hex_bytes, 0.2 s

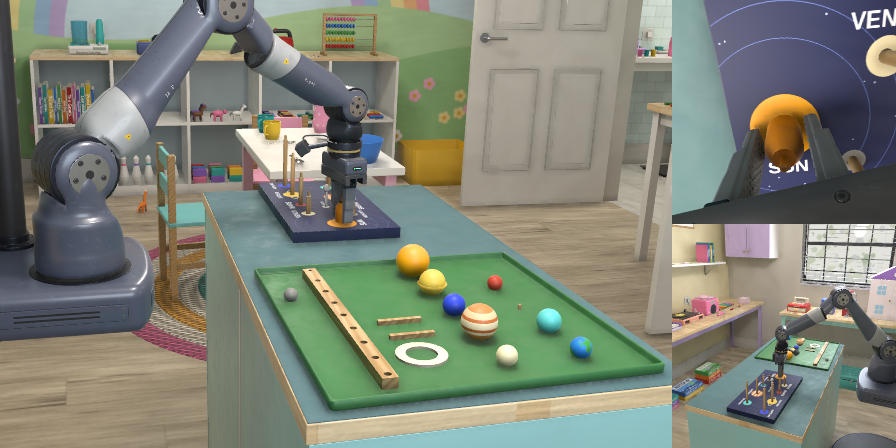R 28 479 1670, 0 100 0, -45 0 89, 36. Base. Camera 523, 1 29 96, 100 -3 0

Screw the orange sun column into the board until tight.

7FE8067FE7FB8012C5ACC800800800
